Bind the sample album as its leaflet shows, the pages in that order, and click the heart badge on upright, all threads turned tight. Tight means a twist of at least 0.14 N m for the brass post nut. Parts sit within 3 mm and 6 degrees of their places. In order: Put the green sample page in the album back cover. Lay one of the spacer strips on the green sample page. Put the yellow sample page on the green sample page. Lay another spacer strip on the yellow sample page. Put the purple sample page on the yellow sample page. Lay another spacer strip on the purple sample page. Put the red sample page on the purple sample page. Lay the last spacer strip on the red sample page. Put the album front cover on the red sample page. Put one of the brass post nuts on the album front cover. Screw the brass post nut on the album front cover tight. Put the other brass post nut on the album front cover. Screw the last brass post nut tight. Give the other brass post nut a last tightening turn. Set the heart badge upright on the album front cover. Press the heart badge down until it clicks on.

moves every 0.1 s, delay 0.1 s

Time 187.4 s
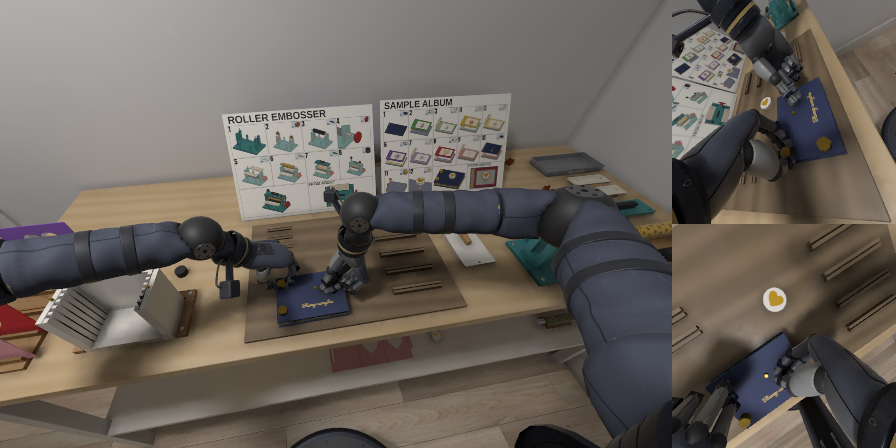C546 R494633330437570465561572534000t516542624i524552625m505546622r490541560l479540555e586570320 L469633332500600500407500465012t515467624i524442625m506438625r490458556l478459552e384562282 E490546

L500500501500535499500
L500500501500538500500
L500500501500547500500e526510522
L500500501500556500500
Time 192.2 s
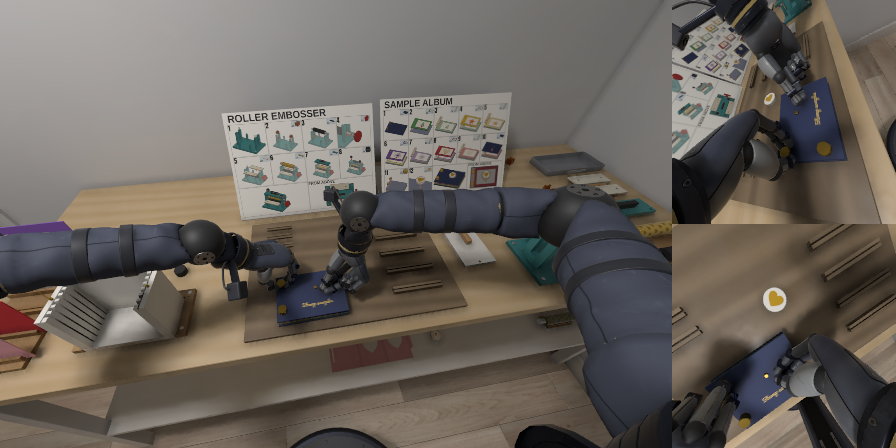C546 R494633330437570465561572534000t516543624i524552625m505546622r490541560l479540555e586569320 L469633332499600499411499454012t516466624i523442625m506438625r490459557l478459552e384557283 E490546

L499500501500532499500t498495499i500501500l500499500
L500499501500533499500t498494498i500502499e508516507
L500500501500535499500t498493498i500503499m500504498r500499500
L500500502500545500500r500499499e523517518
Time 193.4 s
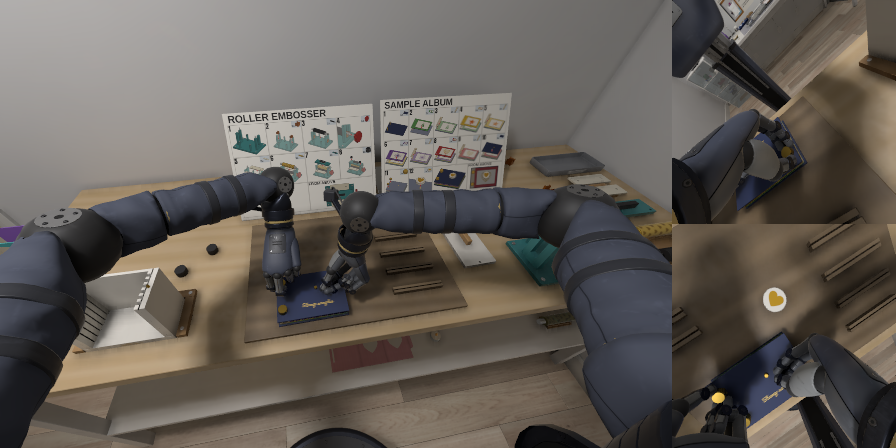C546 R494633330437570465561572534000t516543624i524552625m505546622r490541560l479540555e586570320 L469633333502600500514500599013t517467624i524440625m506439625r490457556l478458551e422565305 E490546

L500500500499521502500t500501500i499500500m500499500
L500500500500510501500t500502500i499499500m500497500
L500500500500506501500t500503500i500497500m500496500e502496500
L500500500500503501500m500496500
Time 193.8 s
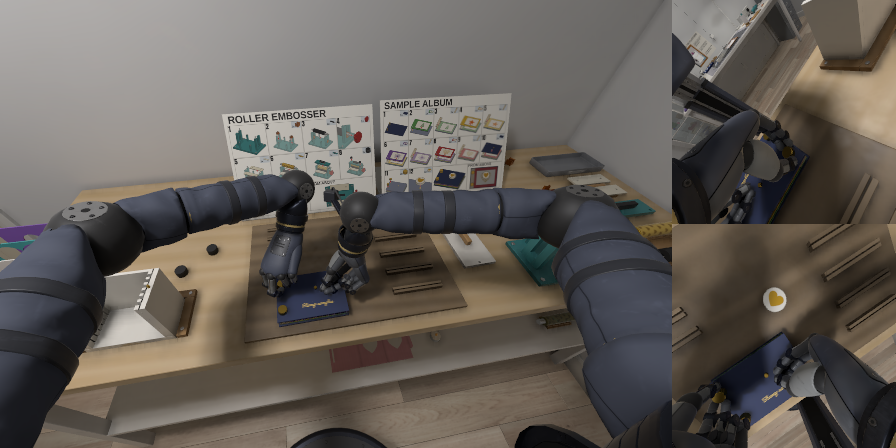C546 R494633330437570465561572534000t516543624i524552625m505546622r490541560l479540555e587570320 L469633333501600499535500594018t517470625i524439626m506436625r490457556l478458551e426564306 E490546

Lm500498500
Lt499501500i500497500r500501502l501501503
Lt498501500r500502506l500501503
L500500500500496500500r500501505l501502506
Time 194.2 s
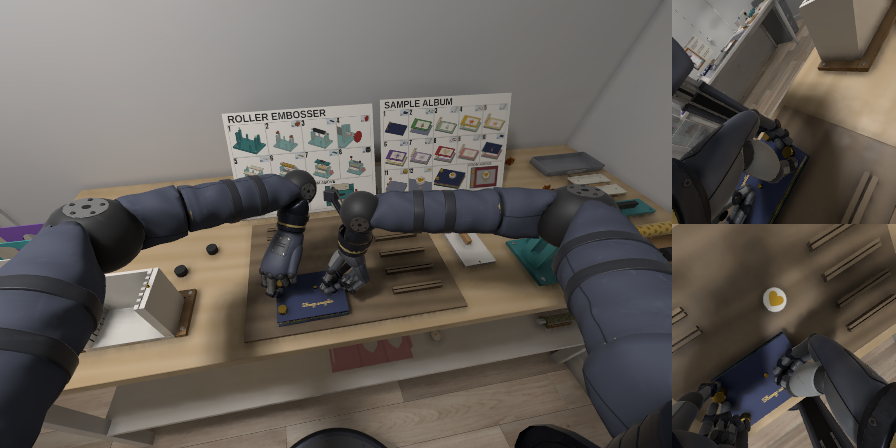C546 R494633330437570465561572534000t516543624i524552625m505546622r490541560l479540555e587570320 L469633333500600499536501593022t516472625i524435626m506434625r490458559l478459553e426564306 E490546

L500500500501477500500i500499500
L500501500501456500500r500500502l500500503e476506493
L499501500500445500500r500500502l500500502
L499500500500443500500l500500502e459506484
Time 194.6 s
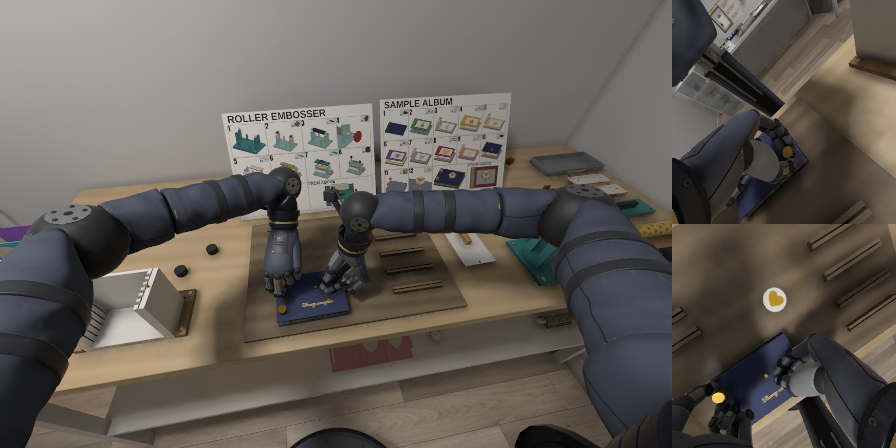C546 R494633330437570465561572534000t516543624i524552625m505546622r490541560l479540555e587570320 L469633333500600500483499599023t515472625i524434626m506434625r490459563l478460558e418566304 E490546

L499500499500444499500r500500502e454503480
L500500499500444499500
L500500499500443499500r500500502e453498473
L500499500500443499500r500501501
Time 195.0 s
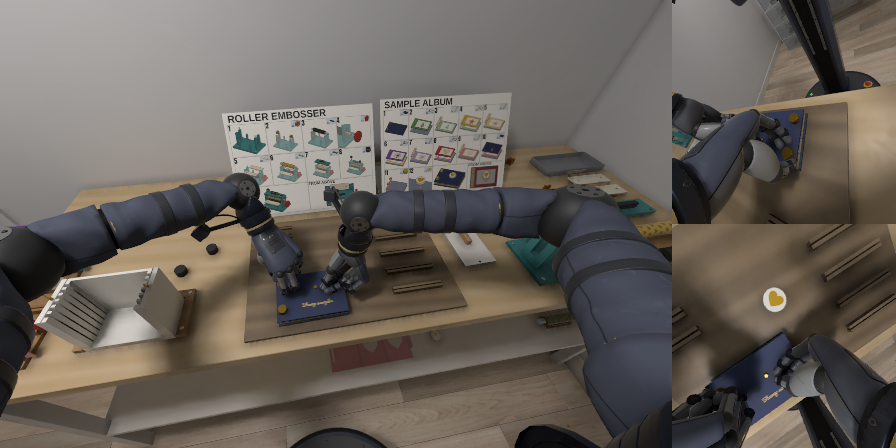C546 R495633330437570465561572534000t516543624i524552625m505546622r490541560l479540555e587569320 L469633333499600500416499554023t515472625i524435625m506434625r490459565l478461559e399566294 E490546

L500499500500445499500i500499500r500501501
L500500500501448499500e471479478
L501500500501457499500
L501499500500467499500
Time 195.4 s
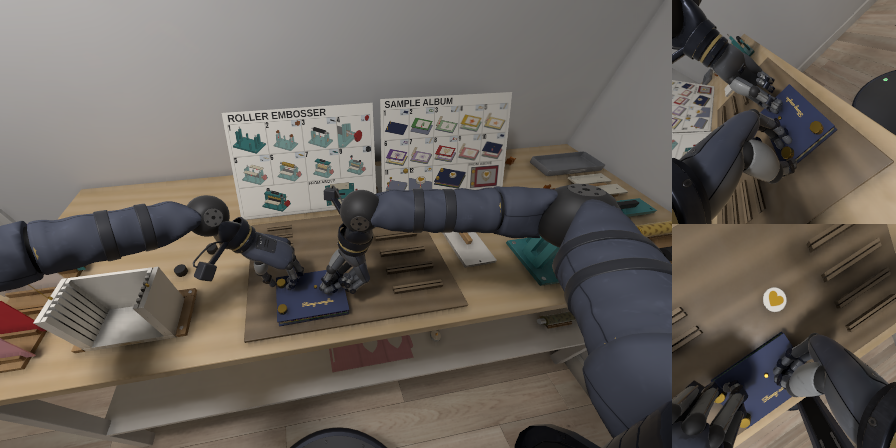C546 R495632330437570465561572534000t516543624i524552625m505546622r490541560l479540555e587569320 L469632333499600500401499483023t515472625i524434625m506434625r490460566l478461559e387558286 E490546

L501499500500472499500e498476498
L500500499500473500500e499478499
L501500498500473500500e495500496
Re500500500 L501501499500471500500e492522492
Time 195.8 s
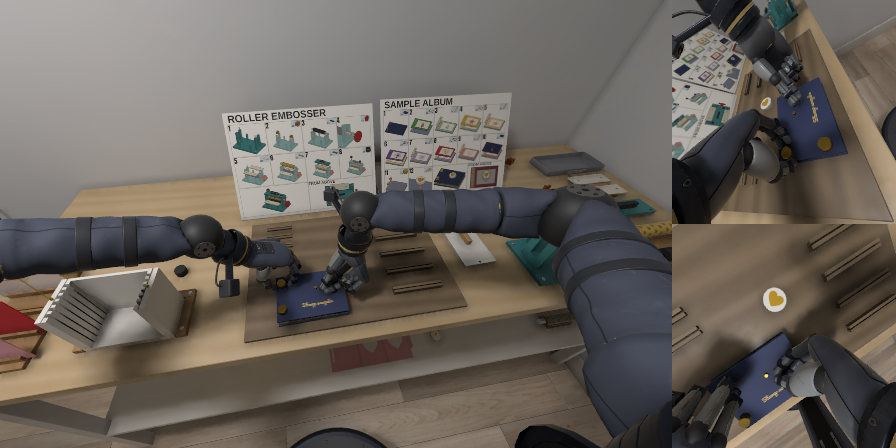C546 R494633330437570465561572534000t516543624i524552625m505547622r490541560l479540555e586570320 L469633332500600500416499446023t515472625i524434625m506434625r490460566l478461559e385554284 E490546

L500501501500470500500e493534491
L500500502501468500500t500496500i500504500m500503501e496542491
L500500502501460500500t500494500i500505500m500504501e505548495
L500500502500450500500i500505500m500505500
